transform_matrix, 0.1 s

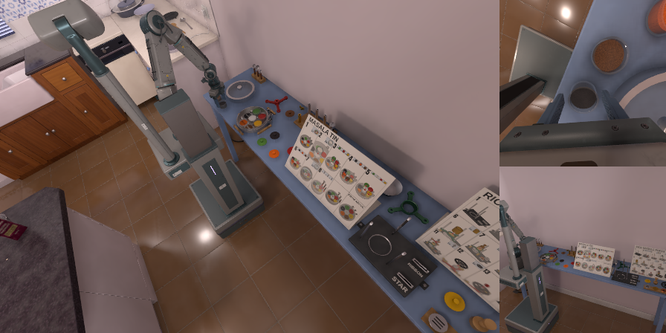R 199 -294 40, 0 0 -100, 51 -86 0, 66. Base. Camera -980 49 993, 54 -18 -82, -54 -82 -18
matrix: 0.863 0.505 0.000 0.199 0.505 -0.863 0.002 -0.294 0.001 -0.002 -1.000 0.040; gripper: 0.066
base: 0.000 0.000 0.000

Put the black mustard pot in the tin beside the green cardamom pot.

matrix: 0.863 0.505 0.001 0.199 0.505 -0.863 0.001 -0.295 0.002 0.000 -1.000 0.031
